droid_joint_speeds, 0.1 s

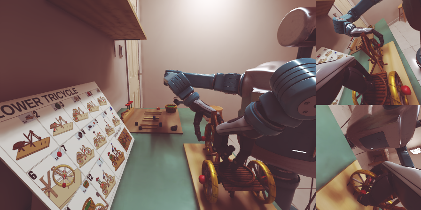R joints 120 68 -101 117 133 -66 -101, 447 -196 872, 31 29 -91, -68 73 0, 52, tips 15 15 124, 23 83 126, 3 82 125. L joints 107 -1 -74 50 110 -81 -56, 580 -81 893, 0 0 -100, 29 96 0, 0, tips 15 -38 124, 16 -57 125, 6 -44 74. Torso joints 137. Base. Camera 923 10 1121, -69 -67 -25, -69 72 -1

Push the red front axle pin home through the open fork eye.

[-0.03, 0.00, 0.00, -0.06, 0.00, -0.03, -0.07, 0.61, -0.001, -0.012, 0.001, -0.008, 0.015, -0.001, 0.010, 0.007, -0.002, 0.00, 0.00, 0.00, -0.01, 0.00, 0.00, 0.00, 1.00, 0.000, 0.000, 0.000, 0.000, 0.000, 0.000, 0.000, 0.000, 0.000, 0.000, 0.000, 0.000, 0.00]
